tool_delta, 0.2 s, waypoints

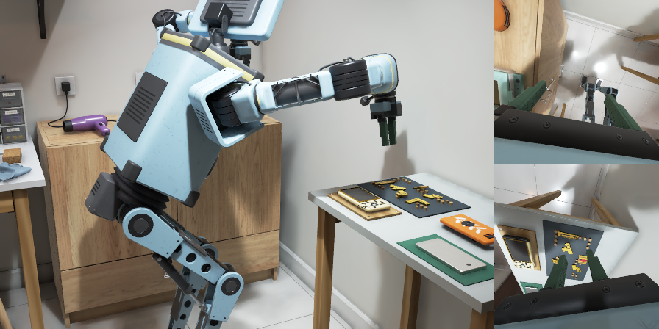R 436 459 1657, 12 96 -24, 68 10 73, 37. L -29 347 2171, 0 100 0, 43 0 -90, 110. Base. Camera 590, 0 31 95, 100 0 0

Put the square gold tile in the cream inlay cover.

R433503579502492533500 L500500500 B500500500
